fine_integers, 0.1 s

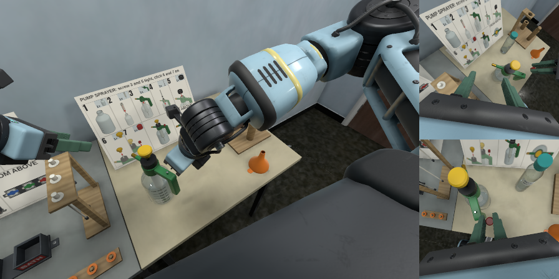R 436 -78 985, 39 20 -90, 49 -87 2, 17. L 509 130 1089, 41 -47 -78, -74 -67 2, 58. Base. Head -24 47. Camera 147 -32 1384, 62 -28 -74, -41 -91 0
43616,-7825,98529,-28667,-7581,-6747,1664,50856,13022,108902,24920,-10951,8682,5784,0,0,0,-4220,8283

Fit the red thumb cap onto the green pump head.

42194,-4880,99230,-28718,-7504,-6752,0,50850,13041,108840,24923,-10945,8671,5784,-1,1,0,-4206,8287
